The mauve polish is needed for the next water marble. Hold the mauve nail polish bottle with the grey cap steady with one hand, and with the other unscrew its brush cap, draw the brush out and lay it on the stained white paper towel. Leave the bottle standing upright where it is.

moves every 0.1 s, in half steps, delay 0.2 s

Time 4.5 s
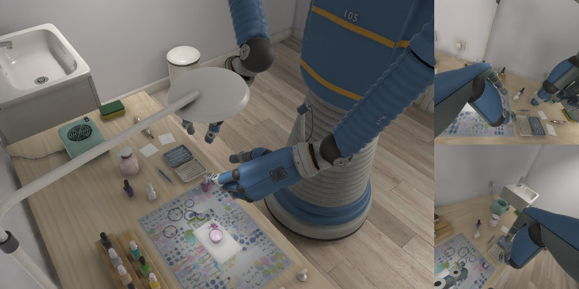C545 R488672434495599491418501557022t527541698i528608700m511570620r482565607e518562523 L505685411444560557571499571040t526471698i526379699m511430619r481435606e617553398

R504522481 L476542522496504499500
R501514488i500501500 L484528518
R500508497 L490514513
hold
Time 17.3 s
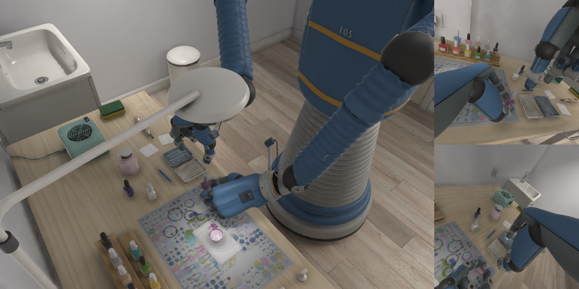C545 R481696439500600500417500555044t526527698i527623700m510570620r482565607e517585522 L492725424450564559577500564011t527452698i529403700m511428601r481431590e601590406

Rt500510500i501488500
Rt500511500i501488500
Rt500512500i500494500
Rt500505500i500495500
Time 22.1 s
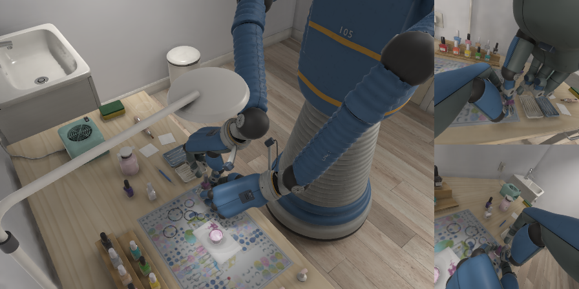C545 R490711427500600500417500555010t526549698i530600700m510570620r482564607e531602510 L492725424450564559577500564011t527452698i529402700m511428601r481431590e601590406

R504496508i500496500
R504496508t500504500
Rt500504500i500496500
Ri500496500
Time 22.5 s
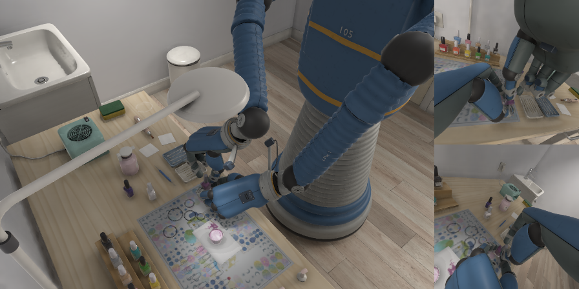C545 R490711427500600500417500555005t526553698i530597700m510570619r482564607e530601510 L492725423450564559577500564011t527452698i529402700m511428601r481431590e601590406

Rt500504500i500496500
Rt500499500i500496500m501500500
R502496504500498500500t500501499i500498499
R500498503500482500500t501506498i501495498m501500497r500501497
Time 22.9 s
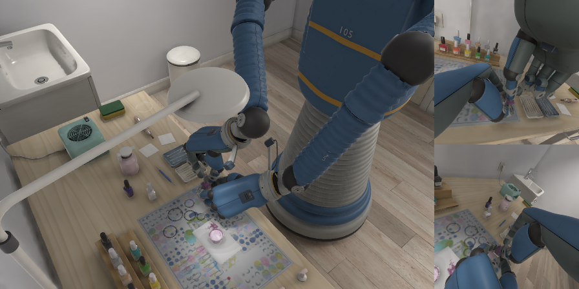C545 R490711427500600500417500555000t526556698i530593700m510570619r482564607e530601510 L492725424450564559577500564011t527452698i529402700m511428601r481431590e601590406

R499498504500462500500t501512497i501492497m500499495r500500495
R499496504500438500500i501490497m500499495r500500495
R499494504498422499500m500500495r500500495
R499494504498412499500i502490497m500500495r500500495
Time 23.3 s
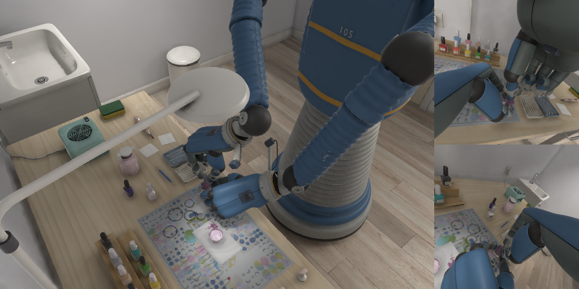C545 R490712427500600501410499544000t527557697i530592700m511570616r482565603e528599512 L492725423450564559577500564011t527452698i529402700m511428601r481431590e601590406

R499496504498408499500m500500495r500501495
R502496504500408497500t498509497m500500495r500501496
R503496502500408497500m500500495r500501496
R503496502500408497500t498509497m500500495r500501496
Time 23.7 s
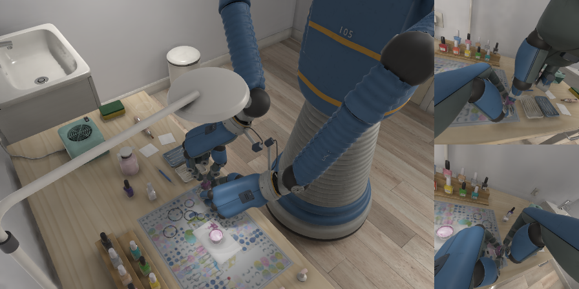C545 R490712427499600501400499492000t529557697i530592700m511570609r482565596e516587523 L492725424450564559577500564011t528452698i529402700m511428601r481431590e601590406

R500496503498408496500
R500496503498410496500m500501497r500502497
R500496503498412496500
R502496504497422498500m500502498r500502499
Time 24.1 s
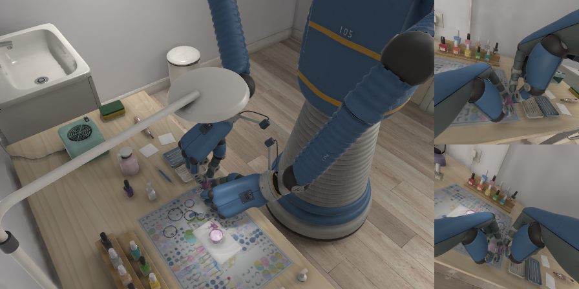C545 R490712427499600502420500440000t527557697i530592700m511570604r482567592e506580535 L492725424450564559577500564011t527452698i529402700m511428601r481431590e601590406

R502496504497434498500e486498522
R504498505497444498500
R502498504498452496500
R503496502498460499500
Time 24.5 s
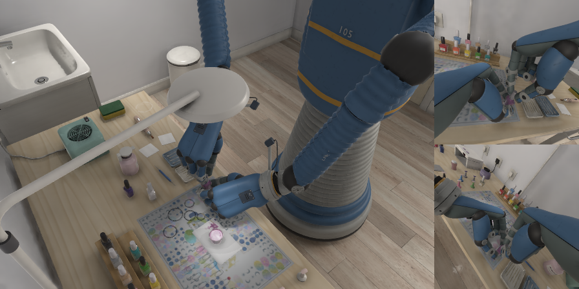C545 R490711427499600501455501411000t527557697i530592700m511572602r482569590e501577544 L492725424450564559577500564011t527452698i529403700m511428601r481431590e601590406

R502496501498466499500
R502498501498470499500
Re469564532
R501496506498492499500
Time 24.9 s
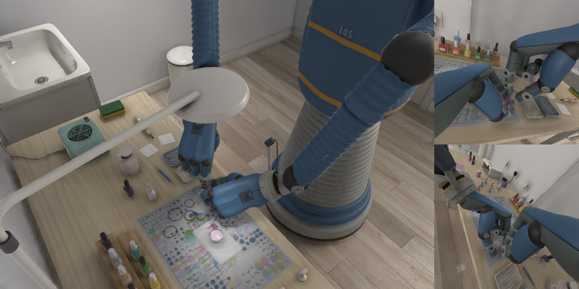C545 R490711426500600501479501402000t526557697i530592700m511572601r482569590e501576545 L492725424450564559577500564011t527452698i529403700m511428601r481431590e601590406

hold
hold
hold
hold
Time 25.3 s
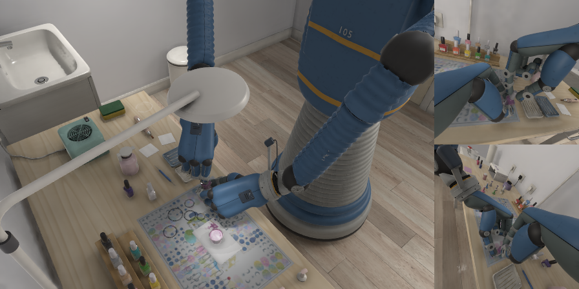C545 R490711427500600500485500401000t526557697i530592700m511572601r482569590e497581549 L491725424450564559577500564011t527452698i529403700m511428601r481431590e601590406

hold
R504498501
hold
hold
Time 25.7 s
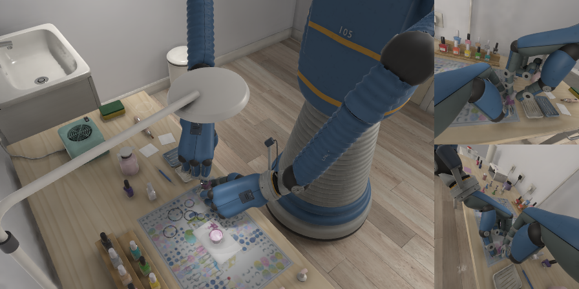C545 R490711427500600500485500401000t526557697i530592700m511572601r482569590e497581549 L492725424450564559577500564011t527452698i529403700m511428601r481431590e601590406

R505496504
hold
hold
Rt501508498i501491497 Lt502487496i501511497
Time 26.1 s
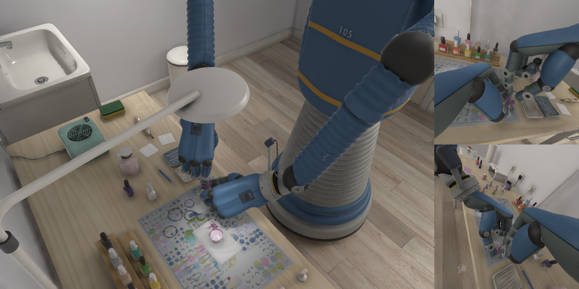C545 R490711426500600500485500401000t526557697i530592700m511572601r482569590e497581549 L492725424450564559577500564011t527452698i529403700m511428601r481431590e601590406

Rt500504499i500496499
Rt500499500i500501500
Rt500498500i500502500
Rt500497500i500503500
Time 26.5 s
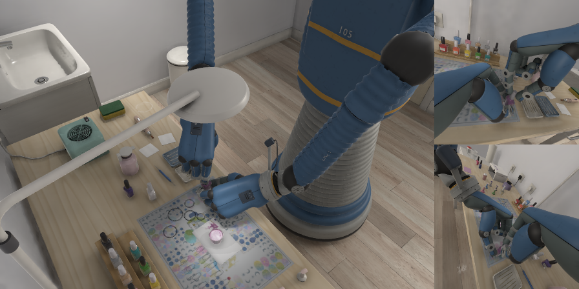C545 R490711426500600500485500401000t526557697i530592700m511572601r482569590e497581549 L492725424450564559577500564011t527452697i529402700m511428601r481431590e601590406

hold
R503498502
Ri500502500m500499503r500499502
Rt500499500m500501506r500498508
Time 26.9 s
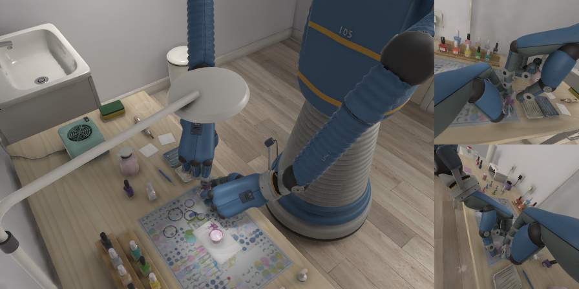C545 R490711426500600500485500401004t526554697i530596700m511572601r482569590e497581549 L492725424450564559577500564010t527451697i529402700m511428601r481431590e601590406

Ri499502500m500500508r500496510
Rt500498500m500499505r500497510
R505496504499508502500m500496508r500498507
R505496506500518500500t501499501m500497507r500500505e529472461
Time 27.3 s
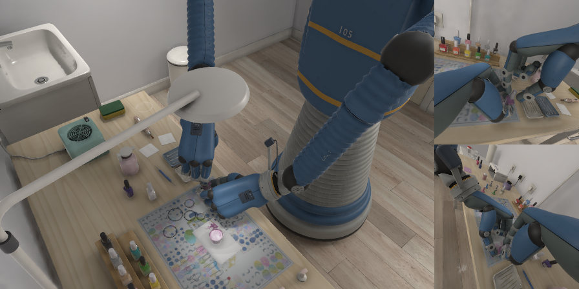C545 R490711426500600500485500401006t526553697i529598700m511572609r482565600e497581549 L492725424450564559577500564010t527451697i529402700m511428601r481431590e601590406

R505496506500526500500m499498506e537462453
R504496505500530500500m499501504e530476463
R504498505500540503500r500500501e506512485
R502498504500550503500m500502502e491536498
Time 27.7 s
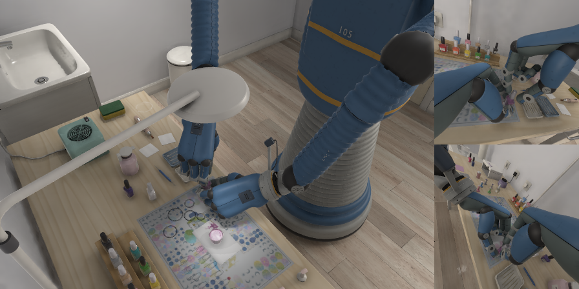C545 R490711426501600500475500403006t526551698i529598700m511568617r482565606e501575544 L492725424450564559577500564010t527451697i529402700m511428601r481431590e601590406

R502498504500560503500
R499496504499568502500
R504498505500582500500
R505498504500594500500
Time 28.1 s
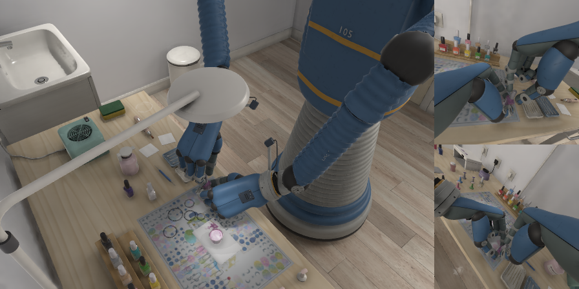C545 R490711426500600500446500416007t527551698i529598700m511570619r482565607e501576544 L491725424450564559577500564010t527451697i529402700m511428601r481431590e601590406

R506500505503602500500e558540411
R504498505504606501500
R505498506504606501500e566574407
R506498505504604501500e572584409
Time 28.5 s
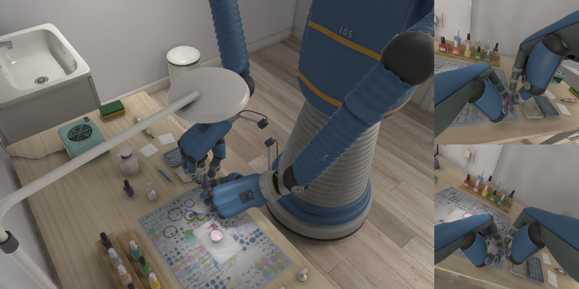C545 R490711426501600498409500458007t527551698i529598700m511570619r482565607e507578535 L492725424450564559577500564010t527451697i529402700m511428601r481431590e601590406

R508500506504602501500e580592412
R508500506504596501500e586598417
R508500506503584502500e587596423
R508500506502568501500
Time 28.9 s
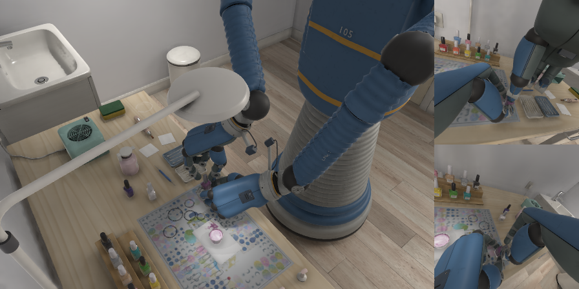C545 R490711426500600499401501512007t527551698i529598700m511570619r482565607e518589521 L492725424450564559577500564010t527451697i529402700m511428601r481431590e601590406

R508498506502542501500
hold
hold
hold
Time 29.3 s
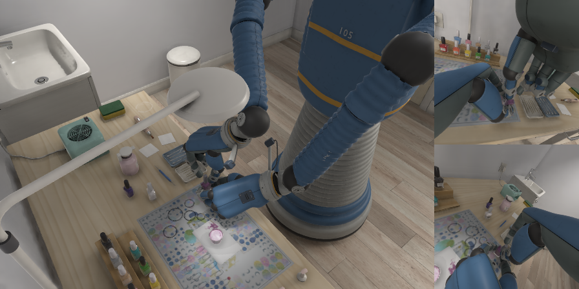C545 R490711427500600500417500555007t527551698i529598700m511570619r482565607e529600511 L492725423450564559577500564010t527451697i529402700m511428601r481431590e601590406

hold
Rt500506499i501496500
hold
R500496503t500505500i500496500
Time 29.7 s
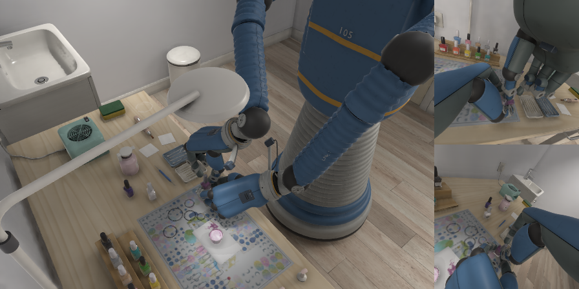C545 R491711427500600500417500556006t527552698i529598700m511570619r482565607e530601510 L492725424450564559577500564010t527451697i529402700m511428601r481431590e601590406

Rt500503500i500496500
Rt500499500i500499500
R502498504t500503498i500496498m500500498r500500498
Rt501508497i501493497m500499495r500500495
